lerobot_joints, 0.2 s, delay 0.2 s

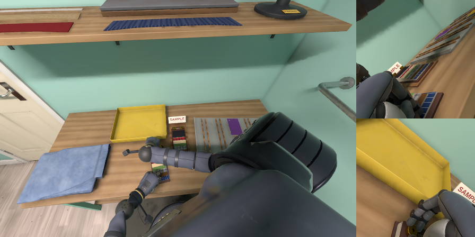R joints 8 15 -39 89 -23 -78 82, 476 -172 45, 4 -3 -100, 77 -63 5, 9, tips 12 36 123, 24 60 125, 5 60 125, -10 43 56, -22 42 50. L joints 1 11 -48 76 91 -29 -95, 315 -107 16, 12 -49 -86, -20 84 -50, 0, tips 21 -44 80, 17 -50 125, 6 -44 74, -10 -40 66, -22 -38 60. Torso joints 872. Base. Head -42 52. Camera 104 -49 797, 46 -41 -79, -67 -74 0
{"right_j1.pos": 8.3, "right_j2.pos": 14.6, "right_j3.pos": -39.2, "right_j4.pos": 88.6, "right_j5.pos": -22.7, "right_j6.pos": -78.3, "right_j7.pos": 82.2, "right_grip.pos": 10, "right_thumb_x.pos": 12.0, "right_thumb_y.pos": 35.6, "right_thumb_z.pos": 123.2, "right_index_x.pos": 24.3, "right_index_y.pos": 59.7, "right_index_z.pos": 124.7, "right_middle_x.pos": 5.3, "right_middle_y.pos": 60.0, "right_middle_z.pos": 124.9, "right_ring_x.pos": -10.1, "right_ring_y.pos": 42.9, "right_ring_z.pos": 55.6, "right_little_x.pos": -21.8, "right_little_y.pos": 41.8, "right_little_z.pos": 50.5, "left_j1.pos": 0.7, "left_j2.pos": 11.3, "left_j3.pos": -48.0, "left_j4.pos": 75.8, "left_j5.pos": 90.9, "left_j6.pos": -29.0, "left_j7.pos": -94.7, "left_grip.pos": 0, "left_thumb_x.pos": 21.4, "left_thumb_y.pos": -44.2, "left_thumb_z.pos": 80.1, "left_index_x.pos": 16.7, "left_index_y.pos": -50.4, "left_index_z.pos": 125.2, "left_middle_x.pos": 6.4, "left_middle_y.pos": -43.8, "left_middle_z.pos": 74.5, "left_ring_x.pos": -10.3, "left_ring_y.pos": -40.3, "left_ring_z.pos": 66.0, "left_little_x.pos": -22.1, "left_little_y.pos": -38.4, "left_little_z.pos": 60.1, "t1.pos": 872.2, "forward.pos": 0.0, "left.pos": 0.0, "turn_left.pos": 0.0, "pan.pos": -42.1, "tilt.pos": 51.9}

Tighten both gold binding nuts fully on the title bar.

{"right_j1.pos": 8.5, "right_j2.pos": 14.2, "right_j3.pos": -39.0, "right_j4.pos": 87.9, "right_j5.pos": -23.0, "right_j6.pos": -78.6, "right_j7.pos": 82.8, "right_grip.pos": 0, "right_thumb_x.pos": 23.3, "right_thumb_y.pos": 62.7, "right_thumb_z.pos": 110.4, "right_index_x.pos": 20.9, "right_index_y.pos": 46.1, "right_index_z.pos": 119.4, "right_middle_x.pos": 5.2, "right_middle_y.pos": 46.1, "right_middle_z.pos": 118.0, "right_ring_x.pos": -10.2, "right_ring_y.pos": 43.2, "right_ring_z.pos": 55.2, "right_little_x.pos": -21.1, "right_little_y.pos": 41.0, "right_little_z.pos": 51.2, "left_j1.pos": 0.9, "left_j2.pos": 11.0, "left_j3.pos": -48.0, "left_j4.pos": 74.6, "left_j5.pos": 91.0, "left_j6.pos": -29.1, "left_j7.pos": -95.2, "left_grip.pos": 0, "left_thumb_x.pos": 21.4, "left_thumb_y.pos": -44.3, "left_thumb_z.pos": 80.2, "left_index_x.pos": 16.7, "left_index_y.pos": -53.0, "left_index_z.pos": 125.4, "left_middle_x.pos": 6.6, "left_middle_y.pos": -43.7, "left_middle_z.pos": 74.3, "left_ring_x.pos": -10.0, "left_ring_y.pos": -39.6, "left_ring_z.pos": 66.7, "left_little_x.pos": -22.0, "left_little_y.pos": -38.4, "left_little_z.pos": 60.1, "t1.pos": 871.7, "forward.pos": -0.1, "left.pos": -0.3, "turn_left.pos": 0.0, "pan.pos": -42.1, "tilt.pos": 51.9}
